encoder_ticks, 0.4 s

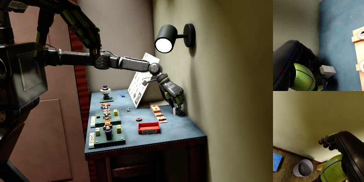R joints 130 75 -88 82 -90 96 -173, 442 -488 416, -1 0 -100, 100 0 -1, 96, tips 15 -12 123, 21 106 124, 4 106 125, -13 107 122, -28 104 102. L joints 78 25 -90 38 105 -42 -52, 709 229 39, 19 16 -97, -63 77 1, 14, tips 15 -26 124, 15 -67 125, 6 -44 74, -10 -40 66, -21 -39 59. Torso joints 443. Base. Camera 613 -960 459, -8 96 -26, 99 6 -8
3528,2898,1048,2983,1025,3135,85,96,15,-12,123,21,106,124,4,106,125,-13,107,122,-28,104,102,2941,2333,1022,2482,3243,1566,1461,14,15,-26,124,15,-67,125,6,-44,74,-10,-40,66,-21,-39,59,443,0,0,2048

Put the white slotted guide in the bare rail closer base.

3528,2898,1048,2983,1025,3135,85,96,15,-12,123,21,106,124,4,106,125,-13,107,122,-28,104,102,2941,2333,1022,2482,3243,1566,1461,4,15,-34,124,15,-60,125,6,-44,74,-10,-40,66,-22,-39,59,443,0,0,2048
